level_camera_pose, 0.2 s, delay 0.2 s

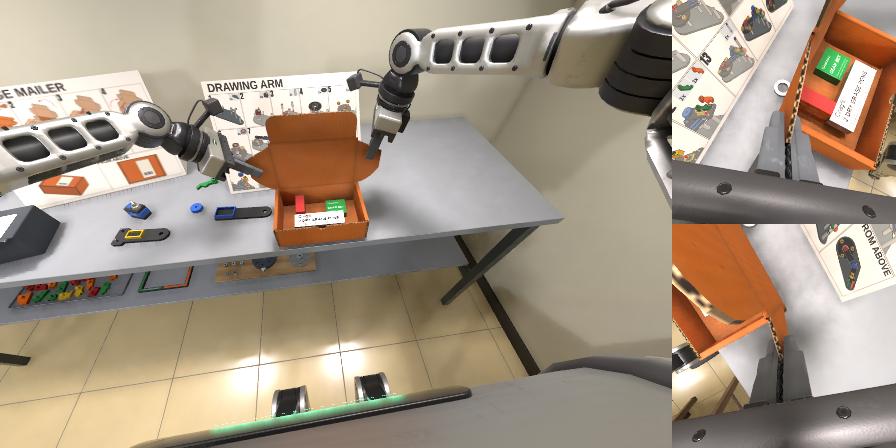R 85 320 474, -21 98 7, 16 -4 99, 2. L -193 344 436, 63 71 32, 42 4 -91, 2. Base. Head -8 52. Camera 492, 0 78 62, 100 0 0
R521580369479598507516496599002 L452586359563571532542504409002 B500500500 E500500

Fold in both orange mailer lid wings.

R520580365480597516545494589000 L454587355551569552567506426000
